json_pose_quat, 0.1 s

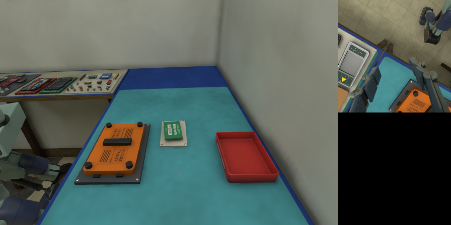R 227 -426 151, 0 0 -100, -39 92 0, 64. Base. Camera 435 -750 400, 30 80 -52, 93 -38 -4
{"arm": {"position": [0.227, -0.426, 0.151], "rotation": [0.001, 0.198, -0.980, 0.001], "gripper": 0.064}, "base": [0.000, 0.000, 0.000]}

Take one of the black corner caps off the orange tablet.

{"arm": {"position": [0.265, -0.399, 0.137], "rotation": [0.001, 0.312, -0.950, 0.001], "gripper": 0.032}}
